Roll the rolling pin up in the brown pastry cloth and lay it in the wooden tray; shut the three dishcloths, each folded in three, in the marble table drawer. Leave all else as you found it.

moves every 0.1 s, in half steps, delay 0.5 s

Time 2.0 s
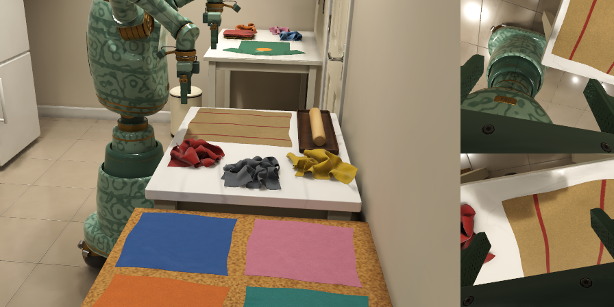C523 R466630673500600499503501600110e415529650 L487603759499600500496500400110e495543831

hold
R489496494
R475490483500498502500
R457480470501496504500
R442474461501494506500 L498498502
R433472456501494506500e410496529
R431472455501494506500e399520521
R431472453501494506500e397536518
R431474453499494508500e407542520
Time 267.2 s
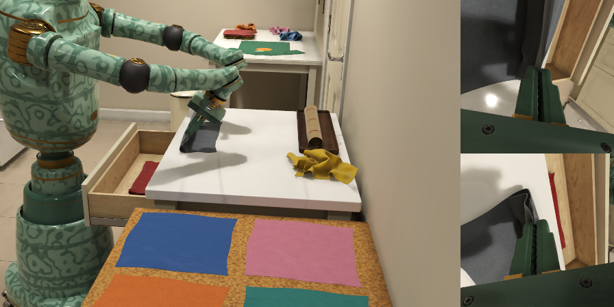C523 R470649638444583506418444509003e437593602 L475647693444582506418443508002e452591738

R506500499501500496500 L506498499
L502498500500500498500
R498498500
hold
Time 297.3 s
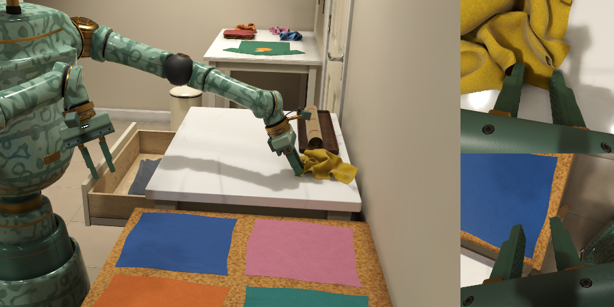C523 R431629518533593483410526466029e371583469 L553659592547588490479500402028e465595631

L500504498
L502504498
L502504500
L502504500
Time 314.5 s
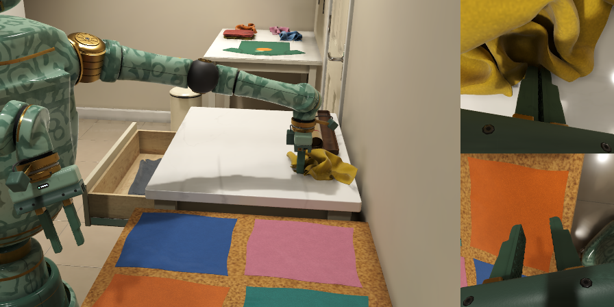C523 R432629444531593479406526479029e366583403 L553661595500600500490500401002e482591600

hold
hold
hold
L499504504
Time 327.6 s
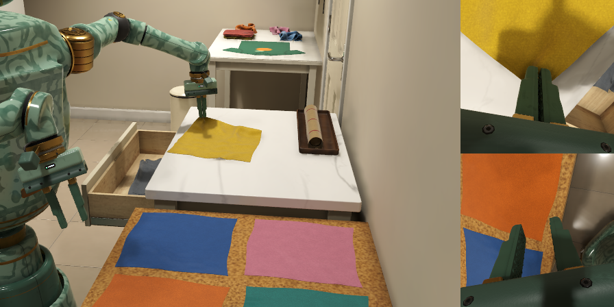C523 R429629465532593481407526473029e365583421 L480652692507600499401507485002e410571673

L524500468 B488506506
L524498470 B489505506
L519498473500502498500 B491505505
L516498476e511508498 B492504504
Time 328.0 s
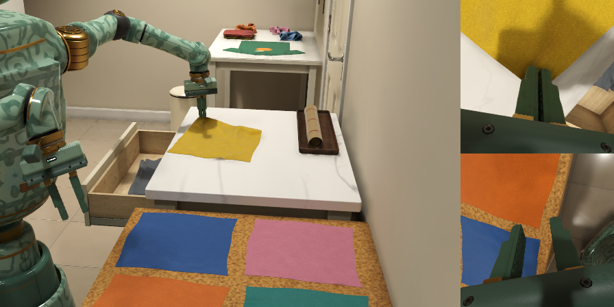C523 R427629473532593482408526471029e364583427 L479652692507600499401507484002e409571679

L516500480500502500500 B493503504
L511498484 B494503504
L508498487 B495503503
L506500491 B496502501
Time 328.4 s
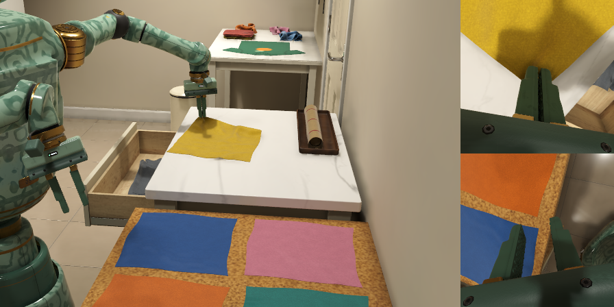C523 R425629480533593482409526469029e364583432 L479652692507600499401506484002e408571684

L503500494500502500500
L505498495
L509498494 B500500501
L509500494 B500501501
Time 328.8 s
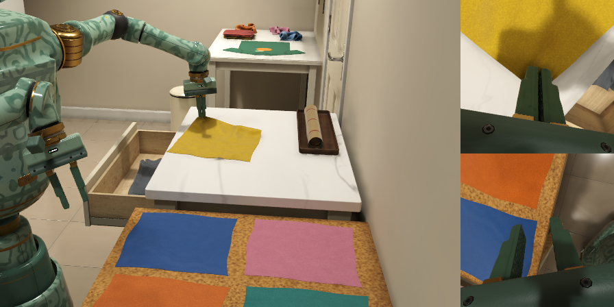C523 R424629484533593483409526468029e363583435 L479652692507600500402507484002e407572687

L505500495 B500502501
L501498494 B499502501
L501498492 B499503502
L500498490 B499504502
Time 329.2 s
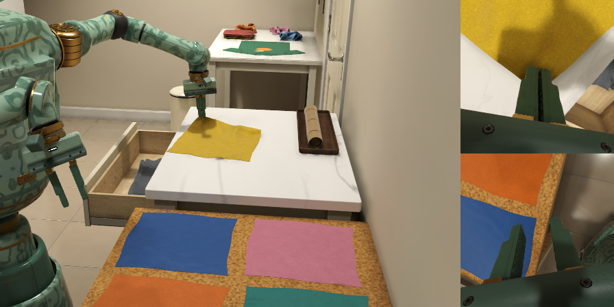C523 R424629485533593483409526468029e363583436 L479652692507600499401507485002e407572688

L500500488 B499504502
L502500488500502500500 B499504502
L501500484 B499505502
L501500482 B499506503
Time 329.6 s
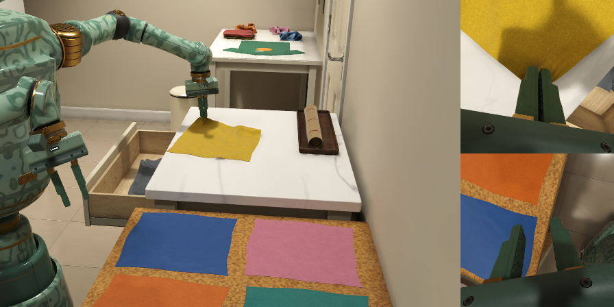C523 R425629486533593483409526468029e364583437 L480652691507600499401507484002e408572689

L503500482 B499506503
L503500480500502500500 B498507503
L502498476 B498508504
L502498476500502500500 B498508504
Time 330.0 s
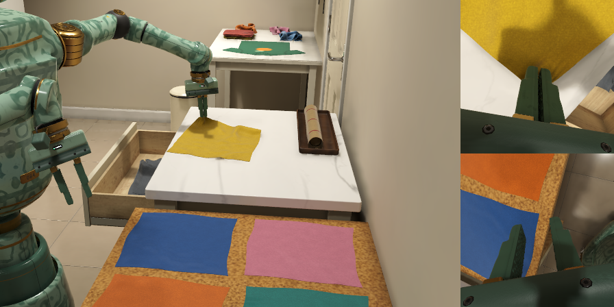C523 R425629488533593483409526467029e365583439 L480652692507600500401507484002e408572691

L503500474 B498508504
L503498472498502500500 B498509505
L503498472 B498509505
L503500472500502500500 B497510505
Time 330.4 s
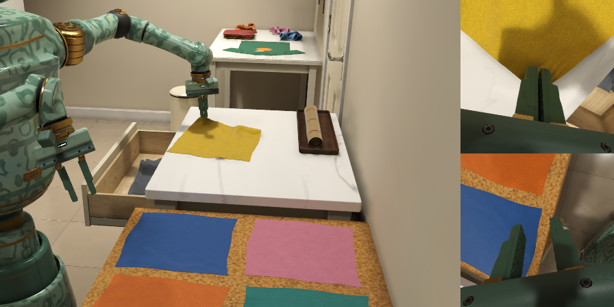C523 R427629491533593483410526466029e367583442 L481652691507600500401507484002e408572694

L504500468500504500500 B497511505
L504500468 B497511506
L504500466500502500500 B497511506
L504498464500502500500 B497512506
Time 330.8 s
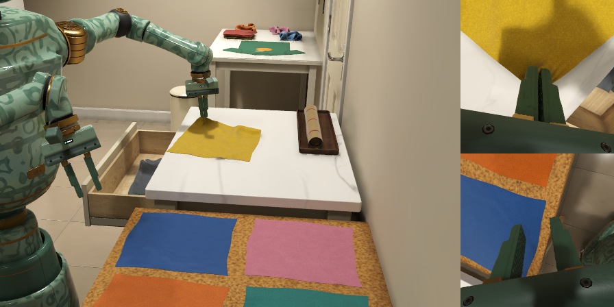C523 R429629496534593484410526465029e370583446 L480652691507600499401507484002e409572698

L504498464500504500500 B497512506
L505500462 B497512506
L503500460500502500500 B497513506
L505498460500502500500 B497513507
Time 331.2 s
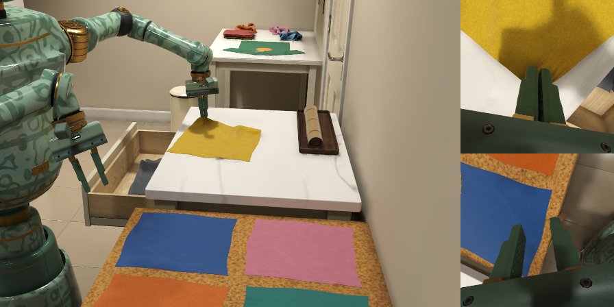C523 R431629502534593484411526463029e373583451 L480652691507600499401507484002e409572704

L505498460500504500500 B497514507
L505500458 B496514507
L506500456500502500500 B496514507
L504498454500504500500 B496515508
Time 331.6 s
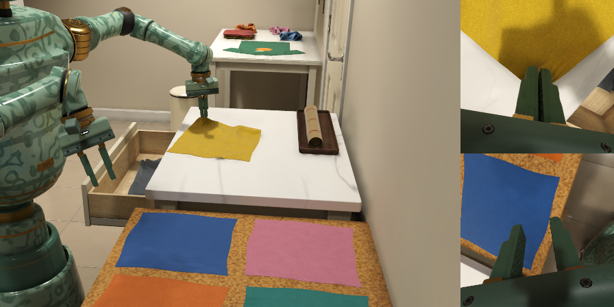C523 R434629510534593485411526462029e376583457 L481652691507600499401507485002e410572709

L504498454 B497515508
L506500456498504500500 B497515507
L506500452 B496515507
L504500452500504500500 B496515508
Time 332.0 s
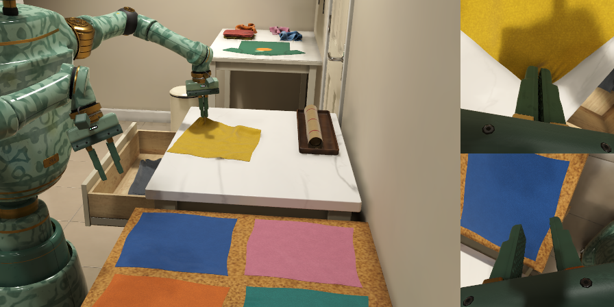C523 R436629518534593486412526460029e380583464 L481652691507600499401507484002e412573716

L504498454 B496516508
L506498452500504500500 B496516508
L506500452500504500500 B496516508
L505500450500504500500 B496516509
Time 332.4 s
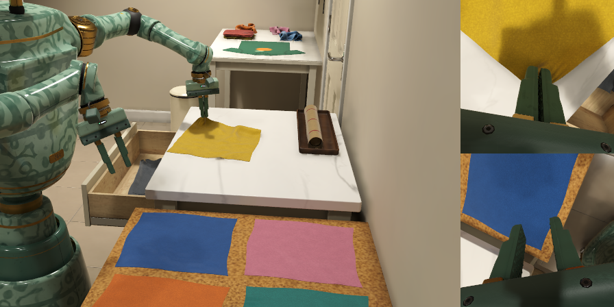C523 R439629527535593487413526458029e384583472 L481652691507600499401507485002e415574723

L505498448 B496517509
L504500452500504500500 B496517508
L507500450 B495517508
L507498448500504500500e534502482 B495516509
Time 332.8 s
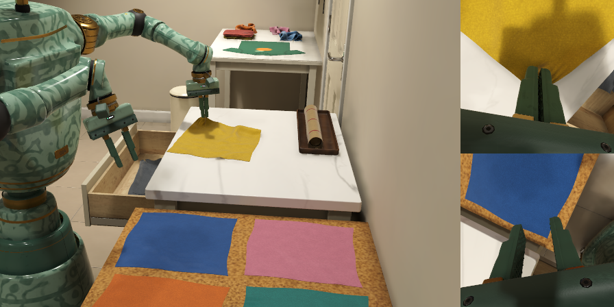C523 R442629536535593487414526456029e388583480 L481652690507600499401507485002e419576729

L505498448 B496516509
L505498448500504500500 B496517508
L505500450500504500500 B496517508
L505498450498504500500 B496517509
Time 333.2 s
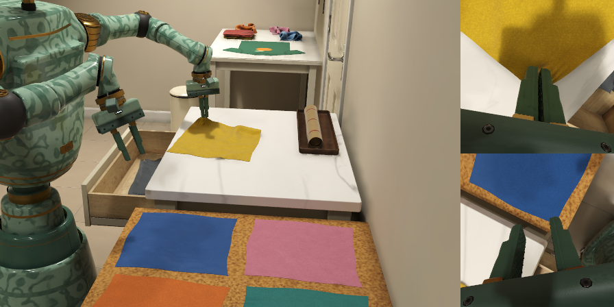C523 R445629546535593488415526453029e392583488 L481652690507600499401507485002e423579736

L505498448498504500500 B496517509
L507500450500504500500 B496517508
L507500450 B496517508
L505498450500504500500 B496516508
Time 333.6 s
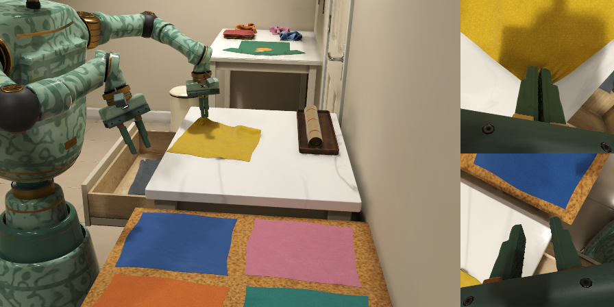C523 R447629556536593489417526451029e396583497 L481652690507600500401507485002e427580741

L505498450 B496516508
L505498450500502500500 B496516508
L504500452500504500500 B496516508
L506500454 B496516508
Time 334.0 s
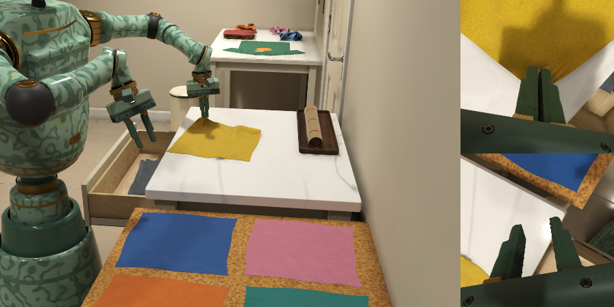C523 R449629567536593490418526449029e400583506 L481652690507600499401507485002e432581745

L506498454498504498500 B496515508
L504498452 B496515508
L504498452500504500500 B496515508
L504500456 B496515508
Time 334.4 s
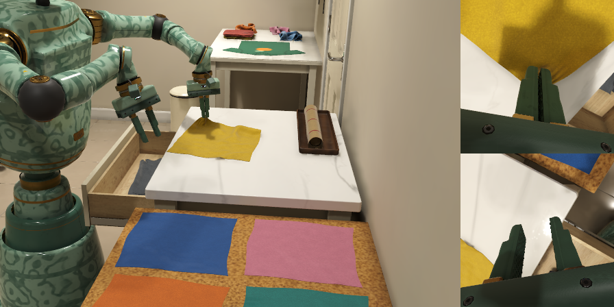C523 R451629577536593491419526447029e403583515 L481652690506600500401506485002e436583749

L504500456500502500500 B496515508
L504498456500504500500 B496515507
L505498458 B497514507
L505498460500504498500 B497513507
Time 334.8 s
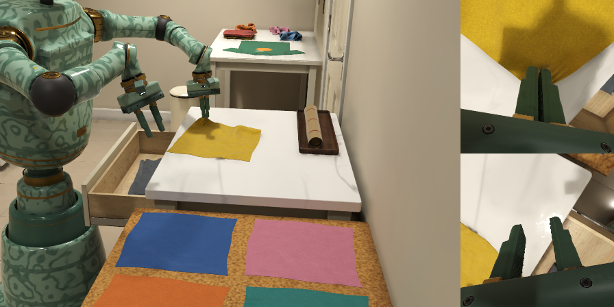C523 R452629586536593492421526445029e406583524 L481652689507600499401507485002e440584751

L503500460 B497513507
L503500460498502500500 B497513506
L505498462498502500500 B497513506
L505498462500502500500 B496512506
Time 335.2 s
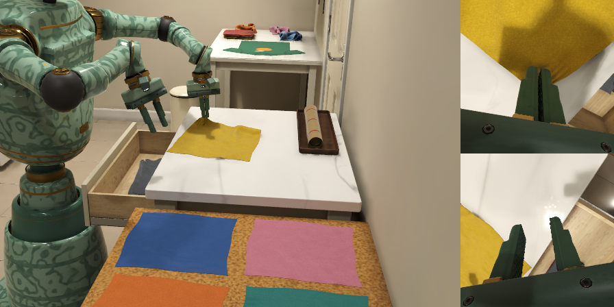C523 R453629596537593493422526443029e409583532 L481652690507600499401506485002e443585753

L502498464500504500500 B497512506
L502500466 B497511506
L504500468500502500500 B497511506
L501500470500502500500e512494476 B498510505
